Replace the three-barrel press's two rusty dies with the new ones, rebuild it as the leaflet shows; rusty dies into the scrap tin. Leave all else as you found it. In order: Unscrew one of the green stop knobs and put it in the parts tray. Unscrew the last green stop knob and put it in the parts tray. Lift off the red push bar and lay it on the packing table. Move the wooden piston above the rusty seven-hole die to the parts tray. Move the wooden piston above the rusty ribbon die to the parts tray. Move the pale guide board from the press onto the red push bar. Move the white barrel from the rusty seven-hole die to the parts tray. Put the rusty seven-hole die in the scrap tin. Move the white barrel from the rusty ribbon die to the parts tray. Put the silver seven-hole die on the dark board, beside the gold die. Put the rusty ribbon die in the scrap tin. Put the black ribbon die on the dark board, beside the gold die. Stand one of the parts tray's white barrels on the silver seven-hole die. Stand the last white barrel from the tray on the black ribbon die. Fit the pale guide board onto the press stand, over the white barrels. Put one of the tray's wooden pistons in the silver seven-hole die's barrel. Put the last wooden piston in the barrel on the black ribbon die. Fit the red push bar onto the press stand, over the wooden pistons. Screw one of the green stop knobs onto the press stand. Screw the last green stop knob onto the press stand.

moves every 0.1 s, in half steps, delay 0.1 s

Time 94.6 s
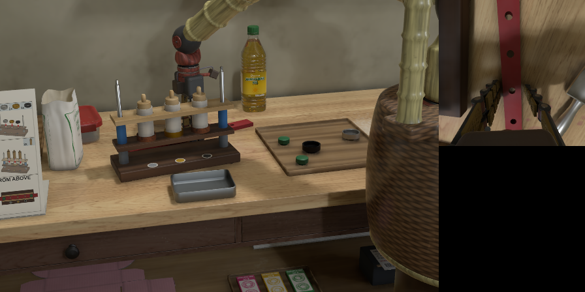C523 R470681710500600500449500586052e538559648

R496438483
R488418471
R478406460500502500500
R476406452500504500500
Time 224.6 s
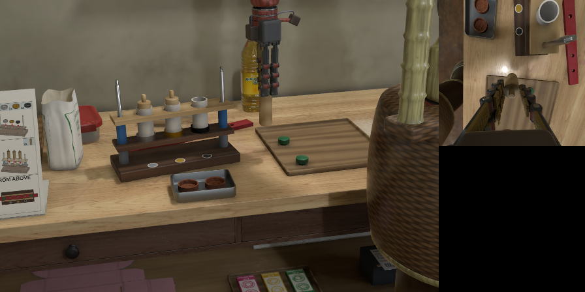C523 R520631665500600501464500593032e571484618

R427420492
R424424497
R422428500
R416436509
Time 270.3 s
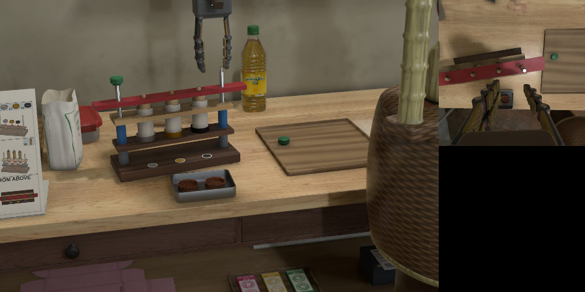C523 R491617666499600500594501534051e560486615

R588534532500390500500
R586534536500390500500
R581538537501390498500
R574542537502390501500
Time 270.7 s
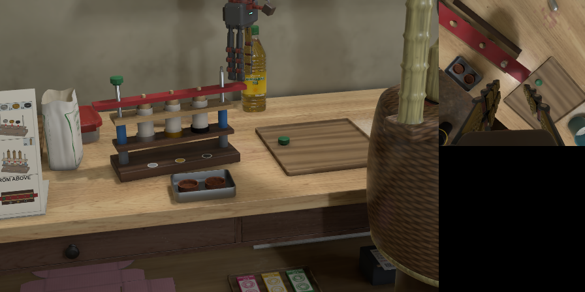C523 R509625674499600499541501591051e567485620

R566548535502388501500
R560554533500386500500
R552562530500386500500
R546568529502386501500
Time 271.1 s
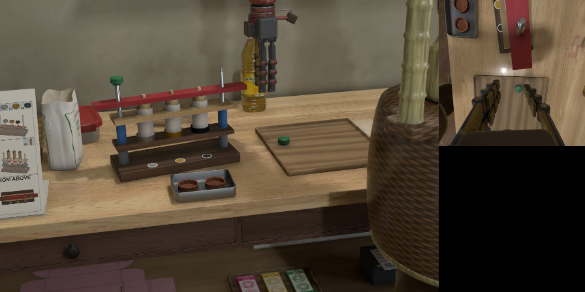C523 R521634680500600499471501596051e570489627

R544574528502386501500
R542580527502390501500
R541590526502408501500
R539592527502434501500
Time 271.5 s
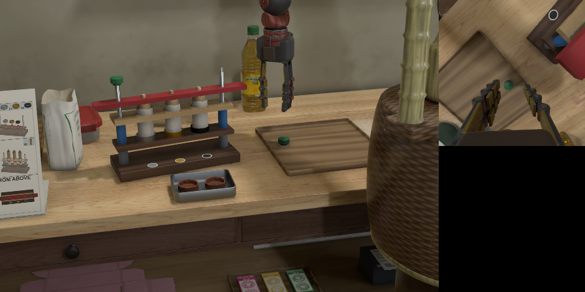C523 R531653687500600499407500536051e570499636

R533582519502462501500
R521560511502484501500
R510532504
R504510500
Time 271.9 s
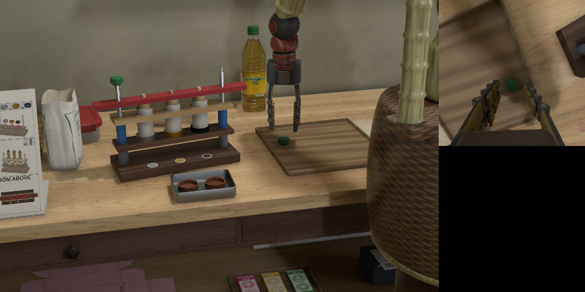C523 R537669691500600499401500512051e569511645

hold
hold
R503498499
hold
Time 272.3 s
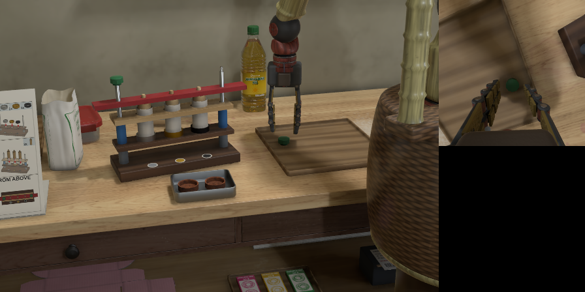C523 R537670691500600500401500512051e569512645

hold
R500498500
R500498500
hold
hold
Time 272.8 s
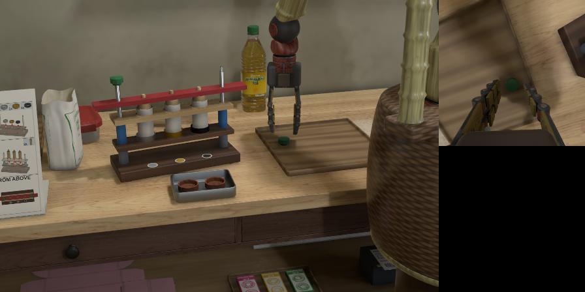C523 R537671692500600500401500512051e568512645

R503514499500506500500
R502532501500510500500
R503542499500508500500
R502534501
